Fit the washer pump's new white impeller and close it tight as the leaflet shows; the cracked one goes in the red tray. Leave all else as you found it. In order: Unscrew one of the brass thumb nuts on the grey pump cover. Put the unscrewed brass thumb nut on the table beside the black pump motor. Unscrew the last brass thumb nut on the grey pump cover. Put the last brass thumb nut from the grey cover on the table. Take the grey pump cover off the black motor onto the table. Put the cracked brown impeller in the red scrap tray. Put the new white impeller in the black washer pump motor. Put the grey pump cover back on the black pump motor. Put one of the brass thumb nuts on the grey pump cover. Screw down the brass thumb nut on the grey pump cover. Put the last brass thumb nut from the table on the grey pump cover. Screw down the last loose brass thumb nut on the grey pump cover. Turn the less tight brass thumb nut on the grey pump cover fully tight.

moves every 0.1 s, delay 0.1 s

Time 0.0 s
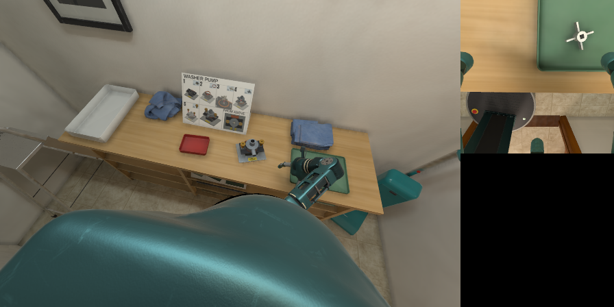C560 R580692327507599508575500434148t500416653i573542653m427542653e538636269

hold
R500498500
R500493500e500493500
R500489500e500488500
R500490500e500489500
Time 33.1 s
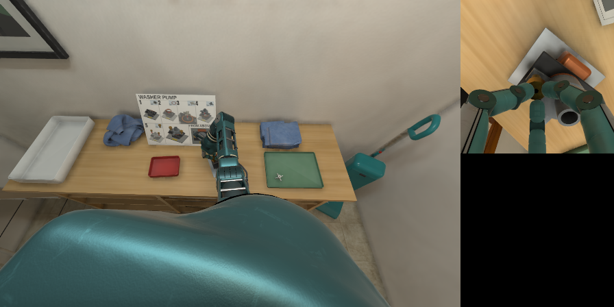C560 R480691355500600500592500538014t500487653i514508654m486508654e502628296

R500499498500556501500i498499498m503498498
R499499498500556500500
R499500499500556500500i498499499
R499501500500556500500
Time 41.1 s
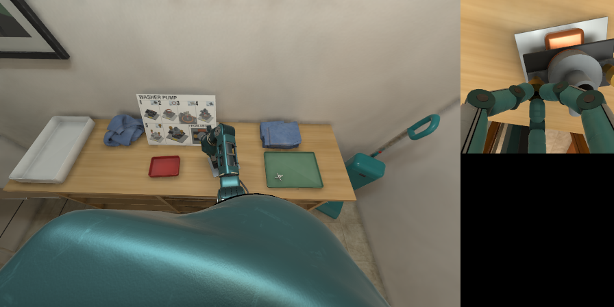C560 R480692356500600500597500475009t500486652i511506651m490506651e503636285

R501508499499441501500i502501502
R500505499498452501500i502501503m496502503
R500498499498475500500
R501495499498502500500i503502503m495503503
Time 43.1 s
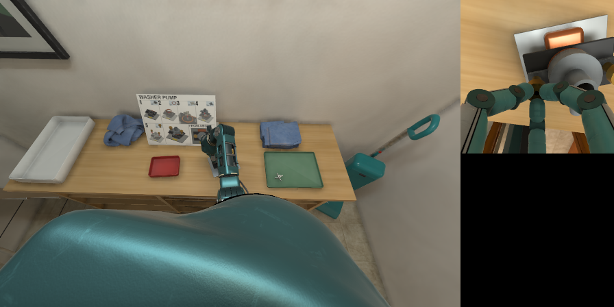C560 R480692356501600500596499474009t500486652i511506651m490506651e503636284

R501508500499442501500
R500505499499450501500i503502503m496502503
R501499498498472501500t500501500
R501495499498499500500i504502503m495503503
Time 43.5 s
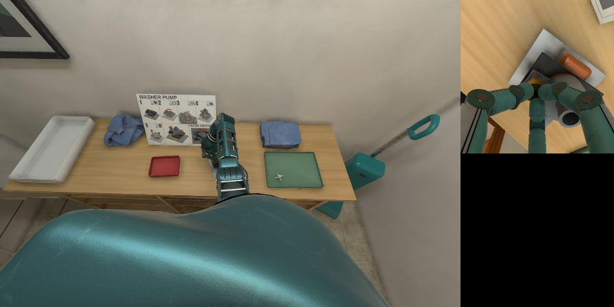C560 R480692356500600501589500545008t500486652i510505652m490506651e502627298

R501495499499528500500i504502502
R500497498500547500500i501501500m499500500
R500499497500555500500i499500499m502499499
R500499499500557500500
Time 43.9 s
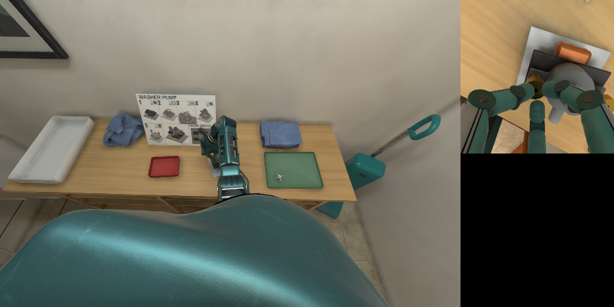C560 R481690355500600499600500501013t500487652i513508654m486508654e503632292

R499500500500556500500
R499501500500556500500
R499501500501557500500
R499502500501548500500
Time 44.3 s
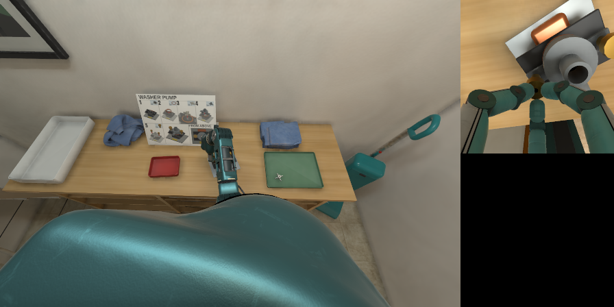C560 R481690355500600498567499426011t500487652i512507653m488507653e502639279

R499508499501526500500
R500512499500500500500
R500510499500472499500
R500509499499453499500
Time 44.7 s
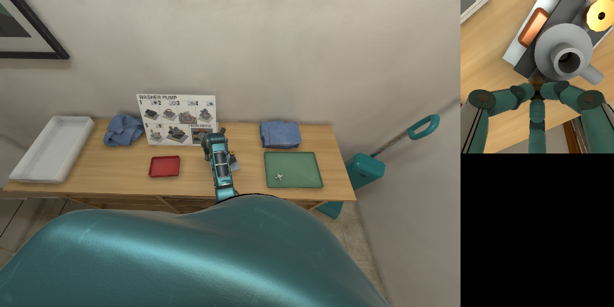C560 R480692356499600500547501412010t500487652i512507652m488507652e500640276

R501509500499445500500
R501509500499442501500
R501509499499442500500
R500509499499442500500
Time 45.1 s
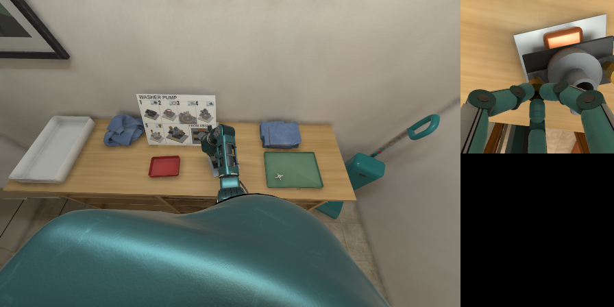C560 R480692356500600501596500472009t500487652i511506652m489506651e503637284

R501509499498442501500
R501508499498448501500m498501502
R501508499498469501500i502501502
hold
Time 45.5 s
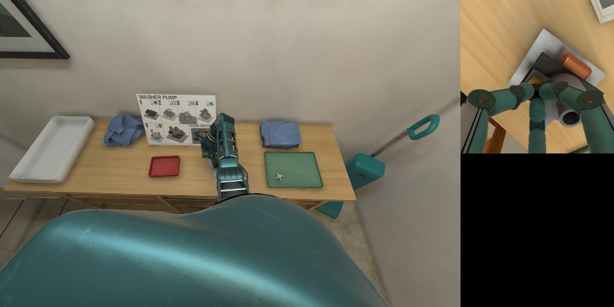C560 R480692357500600501592499540008t500486652i510506651m490506651e502628298

Rm497502503
Ri503502503
R501505499t500496500i507504503m492505503
R501497499t500489500i514508502m485508503
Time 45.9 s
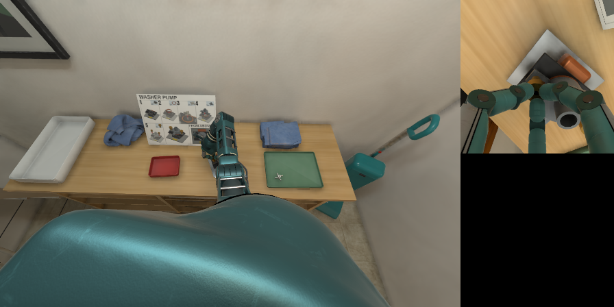C560 R480692357500600501588500548008t500486652i510506652m490506652e502626300

R501491499499505500500t500485500i520512502m479512502
R501491500500521500500t500490500i515509500
R500496499500535500500i504503499m496503499
R500499498500542501500i498499499m503499499
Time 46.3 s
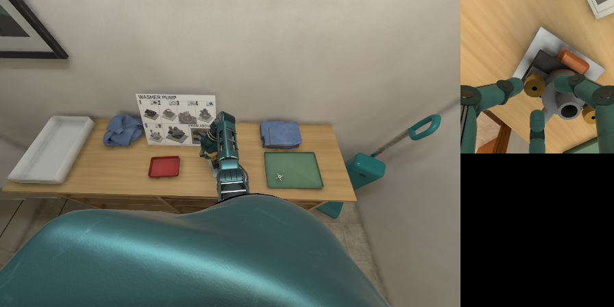C560 R481689355500600500593500536043t500473652i526515654m473516654e502628295

R500502498500538501500
R500508499500522500500m503498499
R499513500
R499514501
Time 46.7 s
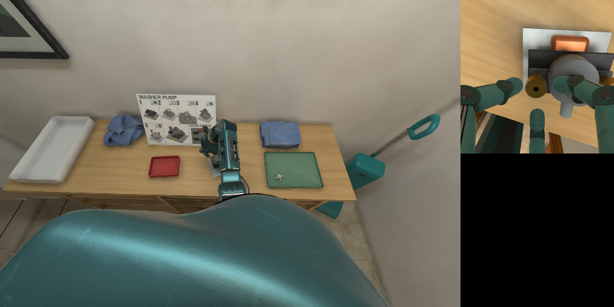C560 R481690355500600499599500487040t500472652i525514653m475514653e503634288

R500512500
R500507500
R500504499
R500501500
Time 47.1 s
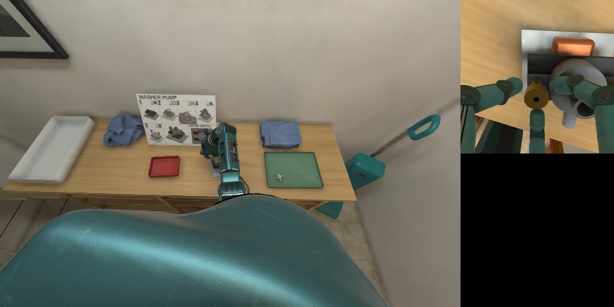C560 R480695355500600499599500486040t500472652i525514653m476514652e503634287

hold
hold
R500500499t500504500i496498500m503498500
R499500498500498500500t500510500i491495500m508495500
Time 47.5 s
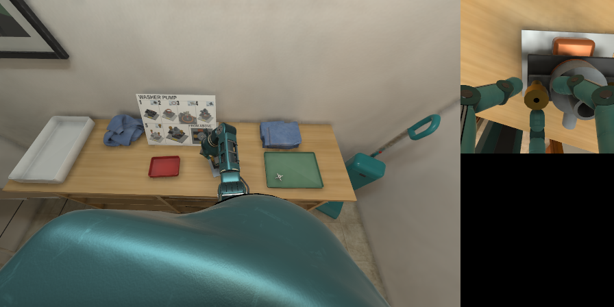C560 R480695355500600500599500486040t500472652i525514653m476514652e503634287

R499500498500486500500t500502499i497498499m502499499
R500500500500472500500t500507497i491495496m509495496
R500500501500464500500t500501500i499499500m503498500
R500500501500463500500t500498501i501500500m502499501
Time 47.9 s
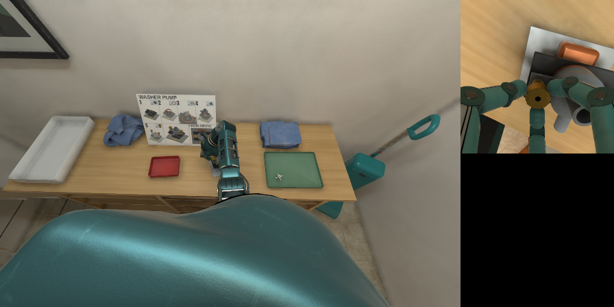C560 R480696355500600500599500514026t500479651i519511652m483510651e503632291

R500500500500463500500t500499500i498499499m500500501
R500499500500466500500t500506497i490494495m508496496
R499497500499478500500t500513494i484491491m514492491
R499496500t500511495i485492492m513493492
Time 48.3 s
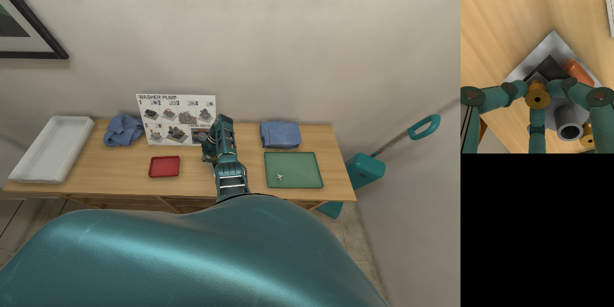C560 R480695355500600500580500560024t500479651i518510651m483510652e501625300

hold
Rt500510495i485491492m513493492
Rt500511495i484491491m514492492
Ri483491491m515492492
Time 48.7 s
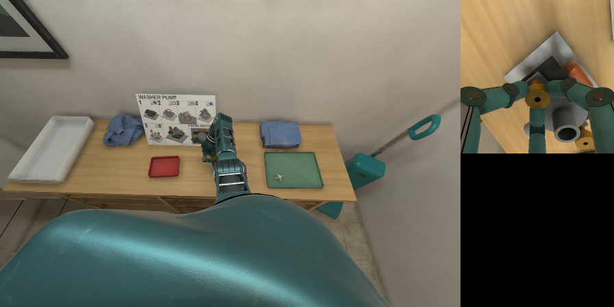C560 R480695354500600499578500563022t500480651i517510651m484509651e500623301

hold
R500498499
R500500499
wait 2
Rt500508496i487493494m511494494
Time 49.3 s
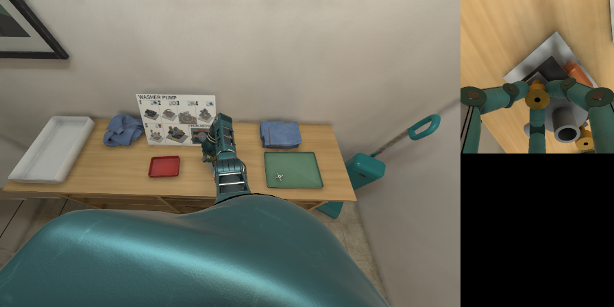C560 R480696355500600500578500562022t500480651i517510651m484509651e500623302

Rt500503499i496498498m504498498
Rt500499500i501500500m499500500
Rt500499500m499501500
Rt500498500i501501500m499501500
Rt500498500i501501500m498501500
Rt500497500i502501500m498501500
Rt500499500
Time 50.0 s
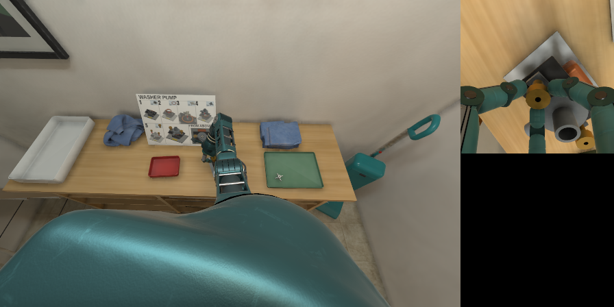C560 R480695355500600500578500563029t500477651i520512652m481511651e501623302

Rt500499500m498501500
R500500500t500498500i502501500m497502500
R500499500t500497501m497502501
R500495500i502501501
R500490500m498501501
R500486500
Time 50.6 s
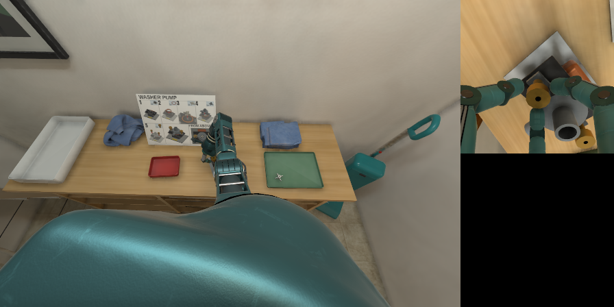C560 R480695355500600500578500563035t500474652i522513652m478513652e501623302

R500484500t500499500
R500489500
hold
R500499500
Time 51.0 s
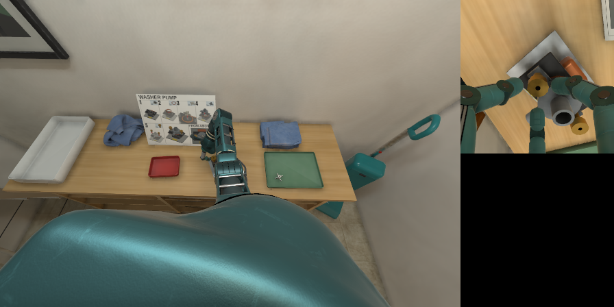C560 R480689355500600500578500563037t500473652i523513653m477513652e501624301

hold
hold
R500501500500520500500t500502500i497498500m502499500
R500500500501541500500t500508500i492496500m507496500
R501500499500549500500t500511500i489494500m510494500
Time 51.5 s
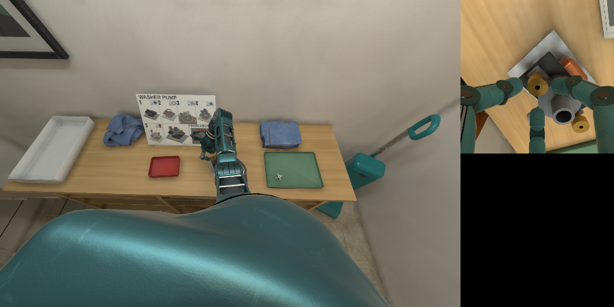C560 R480689355500600500584500554037t500473652i523513653m477513653e501626299

R501500499500549500500t500511500i493496500m510494500
R500500499500550500500t500505500i495497499m505497499
R499500499501550500500t500502500i498499499
R500500500501550500500t500503498i493496497m506497497
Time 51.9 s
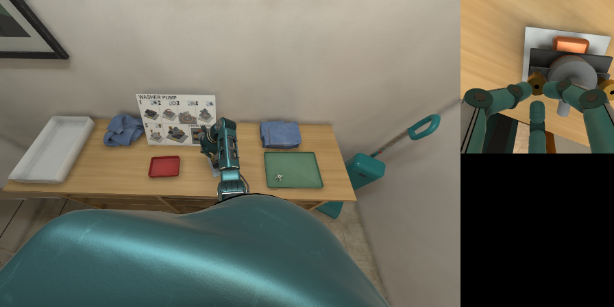C560 R480689355500600499599500484015t500485652i514508653m487508653e503635287

R500500499500550500500t500502500i498499500m501499500
R499500499500549500500t500503499i496498498m504498498
R499501500501546500500t500508497i491495495m509495495
R499503500501529500500t500501500i499499500m501500500
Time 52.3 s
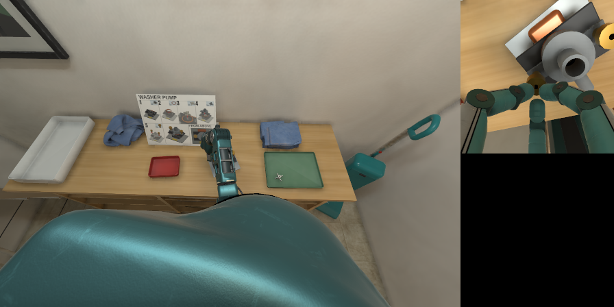C560 R480689355500600499562499421008t500487652i510506651m490506651e501640277

R499506500t500503499i495497498m504497498
R500511499500502499500t500496502i505503503m495503503
R501514499500497499500
R501510500500478500500
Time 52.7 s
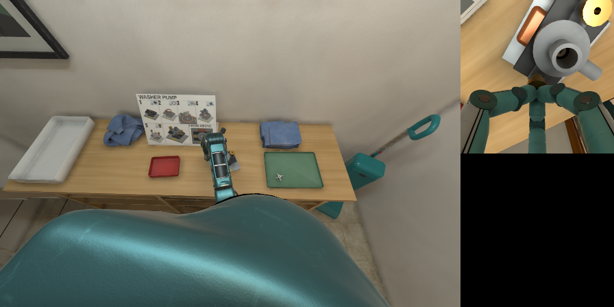C560 R480691355500600500539500408002t500490651i507504650m492504650e500641274

R501508499499457500500t500496502
R501508499498446499500t500495503i505503503m496502503
R501508499498443499500i506503503
R501508499499442500500t500494503m495503503
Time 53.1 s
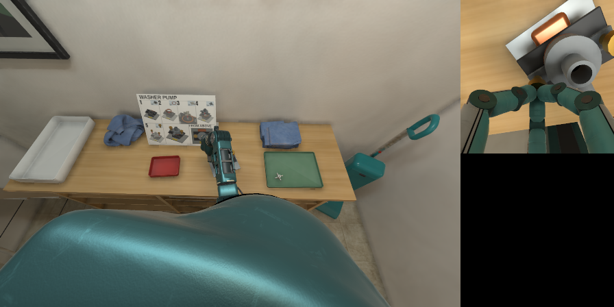C560 R480692356500600501573501431003t500490650i508505650m491505650e502639280

R501508499499442500500t500493504i507504504
R501509499498442500500t500492504m494503504
R501508500498445500500t500491504i508504504m494504504
R501502499498463500500i508505504m493504504
